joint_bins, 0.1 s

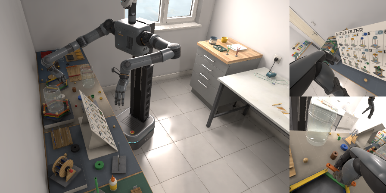R joints 43 43 -31 42 93 -94 -100, 547 -380 78, -15 -1 -99, -11 99 1, 4, tips 17 36 123, 24 57 125, 6 56 124, -14 42 57. L joints 50 91 -55 111 -122 67 -108, 544 340 272, 0 1 -100, -87 -50 0, 96, tips 17 13 122, 29 -106 123, 6 -107 125, -18 -107 121. Torso joints 770. Base. Camera 1332 1135 1143, -64 -47 -61, -63 78 6

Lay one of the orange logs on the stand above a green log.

125 129 129 133 128 131 130 0 128 128 128 128 128 128 128 128 128 128 128 128 128 128 128 128 128 128 128 255 128 128 128 128 128 128 128 128 128 128 128 128 128 128 128 128
